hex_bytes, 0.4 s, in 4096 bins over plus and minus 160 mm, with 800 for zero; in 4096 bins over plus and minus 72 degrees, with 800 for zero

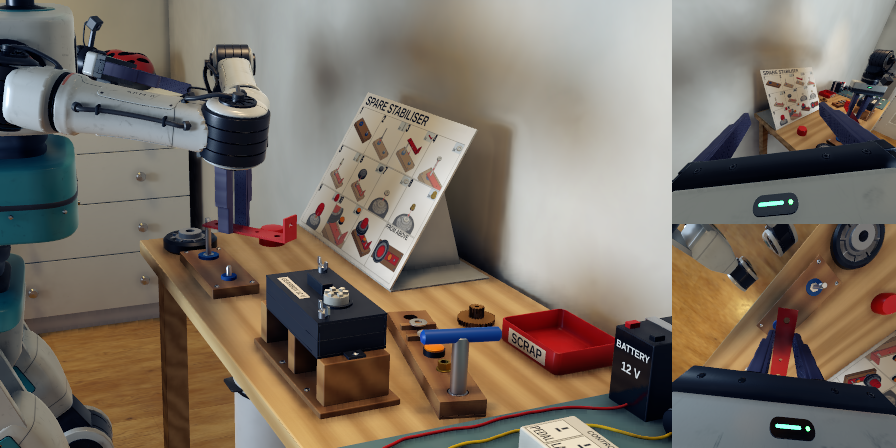R -160 449 1534, 0 100 0, 53 0 85, 33. L -333 290 1980, 93 17 -34, -29 -24 -93, 128. Base. Camera 560, 0 28 96, 100 -2 0

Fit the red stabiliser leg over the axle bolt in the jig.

9E789771B7FF803B11FFF800800800800800800000800800800
